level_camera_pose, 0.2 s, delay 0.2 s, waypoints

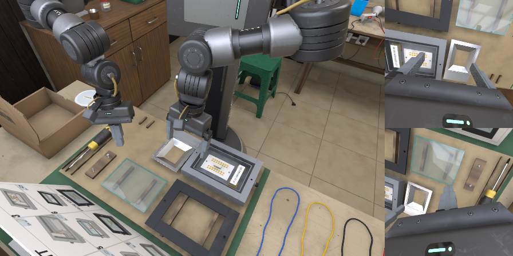R -202 538 434, 9 95 -29, -100 9 -1, 0. L -5 538 429, -9 99 -14, -83 0 56, 110. Base. Camera 651, 2 74 68, 100 -3 0
R449634359509595471400509499000 L499635357491599486417500556110 B500500500

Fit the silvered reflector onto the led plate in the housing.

R439632355498598480405504530000 L484642359497600495416500555110
